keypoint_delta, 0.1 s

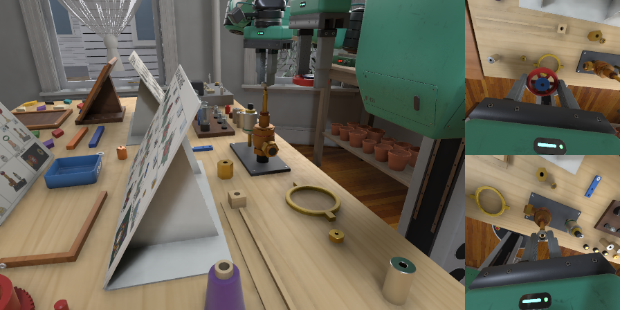R 82 115 736, 0 100 0, -71 0 70, 19. L 130 73 495, 1 100 0, -20 0 98, 59. Base. Camera 344, 0 40 92, 100 0 0

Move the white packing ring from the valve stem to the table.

R495469492488500514513500486 L500500500502500490498500510 B500500500
